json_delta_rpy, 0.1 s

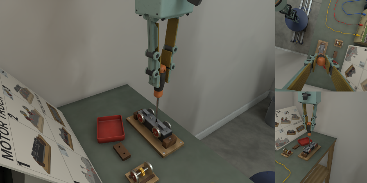R 656 -416 229, 1 1 -100, 99 13 1, 31. Camera 976 -64 477, -48 -69 -54, -82 57 0

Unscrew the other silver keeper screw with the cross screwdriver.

{"arm": {"rotation": {"roll": 0.0, "pitch": 0.1, "yaw": 8.5}, "grip": 0.13}}
